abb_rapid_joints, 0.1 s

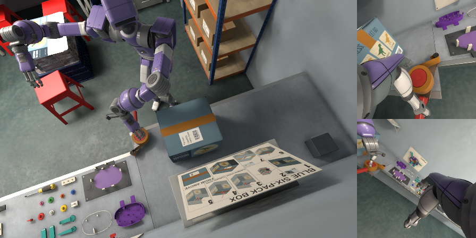R joints 101 77 -33 98 99 -88 -14, 470 -374 1223, 18 0 -98, 81 57 15, 96, tips 15 -12 123, 21 104 125, 4 107 125, -13 106 122. L joints 127 19 -124 94 74 -79 142, 550 103 906, 3 -14 -99, -47 -88 11, 96, tips 15 24 116, 21 -117 119, 4 -118 118, -13 -119 115. Torso joints 436. Base. Camera 785 571 2097, -30 -17 -94, -29 95 -8
T_ROB_R: MoveAbsJ [101.0,76.7,-32.6,97.9,98.6,-87.7,-14.2], vmax, fine, tool0;
T_ROB_R: g_MoveTo 96.0;
T_ROB_R: Set_thumb [15.2,-12.1,122.8];
T_ROB_R: Set_index [21.1,103.9,124.9];
T_ROB_R: Set_middle [4.0,106.6,125.2];
T_ROB_R: Set_ring [-12.8,106.5,121.7];
T_ROB_L: MoveAbsJ [127.5,18.8,-123.6,94.0,74.3,-79.4,142.2], vmax, fine, tool0;
T_ROB_L: g_MoveTo 96.0;
T_ROB_L: Set_thumb [14.8,24.2,115.9];
T_ROB_L: Set_index [20.7,-116.7,119.2];
T_ROB_L: Set_middle [3.7,-117.9,118.0];
T_ROB_L: Set_ring [-12.8,-118.9,114.7];
Set_torso [435.7];
Set_base [0.0,0.0,0.0];

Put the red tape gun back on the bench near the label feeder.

T_ROB_R: MoveAbsJ [101.0,76.7,-32.6,97.9,98.7,-87.7,-14.2], vmax, fine, tool0;
T_ROB_R: Set_thumb [15.2,-12.5,122.5];
T_ROB_R: Set_index [21.2,105.5,124.1];
T_ROB_R: Set_middle [4.0,106.9,125.2];
T_ROB_R: Set_ring [-12.7,105.8,122.1];
T_ROB_L: MoveAbsJ [125.2,14.7,-123.5,83.3,80.3,-87.6,144.1], vmax, fine, tool0;
T_ROB_L: Set_thumb [14.1,24.0,116.2];
T_ROB_L: Set_index [20.8,-120.3,115.9];
Set_base [0.0,0.1,0.0];
